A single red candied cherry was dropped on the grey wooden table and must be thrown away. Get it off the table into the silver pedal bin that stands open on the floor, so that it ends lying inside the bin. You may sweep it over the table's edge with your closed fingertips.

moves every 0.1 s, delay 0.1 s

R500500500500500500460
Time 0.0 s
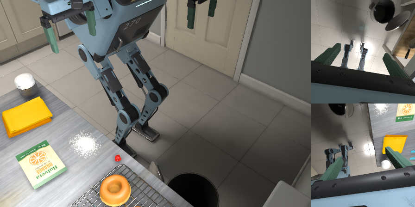C543 R449596409500600500432500426110e382552446 L542605463500600500433500426110e582565528

R503502493500500500460
R509505483500501500460
R515509472500501500460
R520511464500501500463
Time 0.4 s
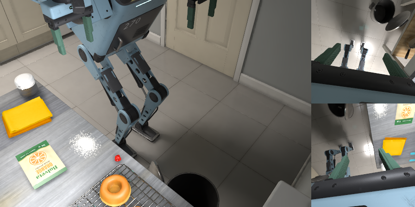C543 R452597404500600500432500427070e384551443 L542605464500600500433500426110e582565528

R521514461
R522515460499501500500
R521516460499502500500e531497478
R521518461e531499479
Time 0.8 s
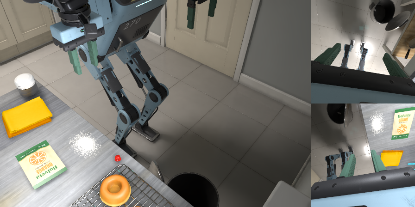C543 R461605385500600501430500429040e399550429 L542605463500600500433500426110e582565528

R521520462499501499500e531502478
R521522462499501499500
R520525464
R519528466499501500500
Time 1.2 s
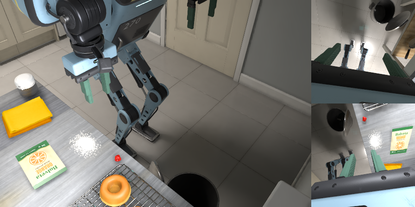C543 R469613370500600501429500430040e410551422 L542605463500600500433500426110e582565528

R518532469499502500500
R516536473
R512536479499501499500
R508534486
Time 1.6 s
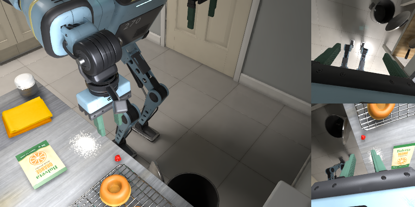C543 R476630356499600500427500432040e424559411 L542605463500600500433500426110e582565528

R504528492499501499500
R502521497
R501512499
R500505500500500500500
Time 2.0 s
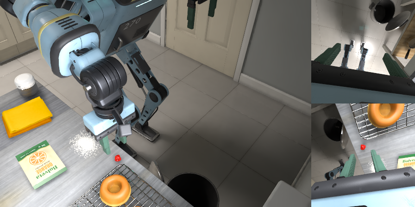C543 R477639354500600500426500432040e426563408 L542605463500600500433500426110e582565528

R500501500
hold
hold
R501504500e504498500
R501511499
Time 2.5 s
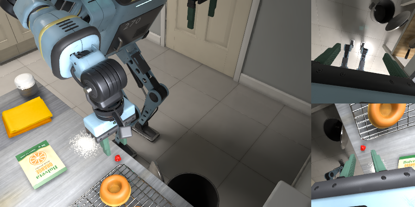C543 R477640354500600500426500432040e426563408 L542605463500600500433500426110e582565528

R501517499
R500521499
R500520499
R500515499
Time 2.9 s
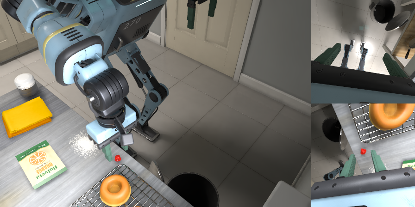C543 R477648354500600500426500432040e428566406 L542605463500600500433500426110e582565528

R501510500
R500506500
R500504500
hold
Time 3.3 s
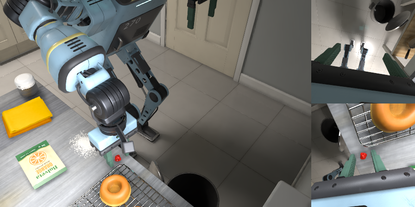C543 R477651354500600500426500432040e429567406 L542605463500600500433500426110e582565528

hold
R500499500500500500472
hold
hold
hold
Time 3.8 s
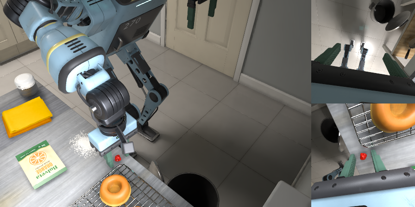C543 R477652354500600500426500432040e429567406 L542605463500600500433500426110e582565528

hold
hold
hold
hold
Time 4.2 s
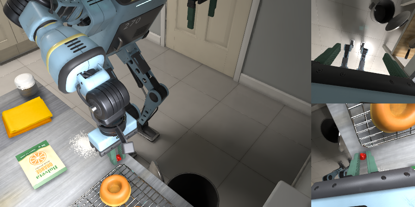C543 R477652354500600500426500432017e429567406 L542605463500600500433500426110e582565528

R500499500
R500492500500500500495
R501484500
R502478502
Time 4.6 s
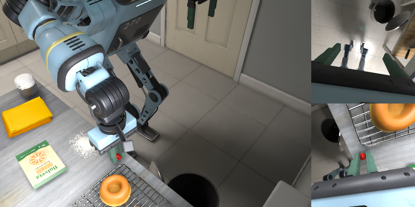C543 R477648353500600500426500432016e428566406 L542605463500600500433500426110e582565528

R503476503
R503485502
hold
hold
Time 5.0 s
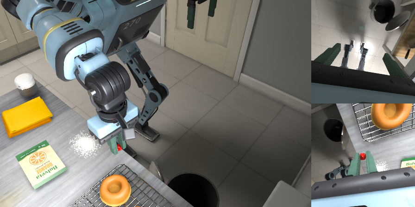C543 R479641354500600500426500432016e428563408 L542605464500600500433500426110e582565528

hold
R510499507
R522498514499500499500
R532500521e511496502
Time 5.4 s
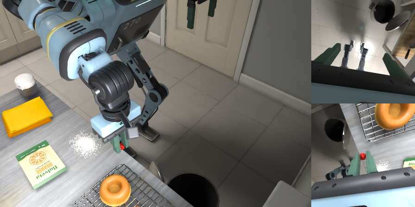C543 R483641357500600499426500432016e430562408 L542605463500600500433500426110e582565528

R538503525499499498500e512501499
R540507526498499498500e515504497
R540510525498499498500e518506496
R540515525499499498500e518512494
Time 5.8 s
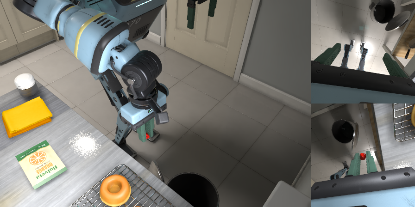C543 R501644368503600496427499431016e437564407 L542605463500600500433500426110e582565528

R539519525499499498500e518519491
R537522524499499498500e520520492
R535525523498499498500e521521493
R533528522498499498500e520525493
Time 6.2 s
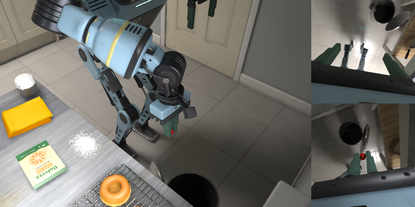C543 R516652377505600495428500431016e444570404 L542605463500600500433500426110e582565528

R532531520499499497500e520529493
R529535518499499497500e520529495
R527537516498499498500e521530497
R524539515498499498500e522533498
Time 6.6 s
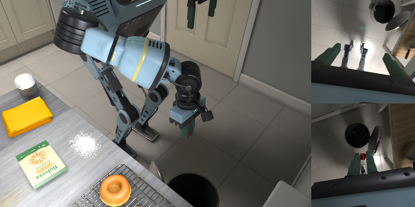C543 R529666385508599492429500430016e454582401 L542605463500600500433500426110e582565528

R522541514498499498500e522529501 Le500501500
R519543512498499498500
R517543510498498498500e519529504
R512540508499499498500e510537502
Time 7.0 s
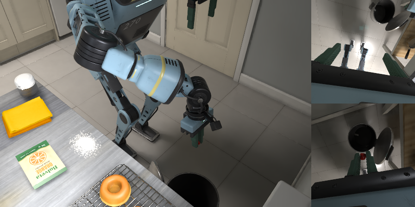C543 R539684391510599490430500428016e464594402 L542605463500600500433500426110e582565528

R508534506499500498500e502541501
R505526503e497536501
R503519502499499499500e498528502
R502509500e497514501
